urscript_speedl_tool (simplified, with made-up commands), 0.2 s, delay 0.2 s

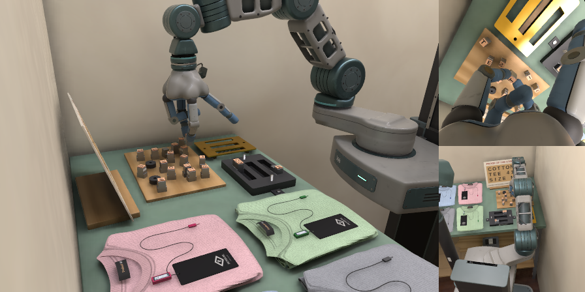R -71 270 752, 5 100 2, 38 0 -93, 12, tips 0 -16 157, 126 0 136, 0 16 157, 23 0 98. Base. Camera 353, 1 37 93, 100 -2 0

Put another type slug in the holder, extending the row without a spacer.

speedl(in_tool([0.039, 0.202, 0.020, -0.02, 0.06, -1.96]), a=5)
rq_move(255)
set_thumb([0.000, 0.000, 0.000])
set_index([0.000, 0.000, 0.000])
set_middle([0.000, 0.000, 0.000])
set_ring([0.000, 0.000, 0.000])
set_base([0.000, 0.000, 0.00])
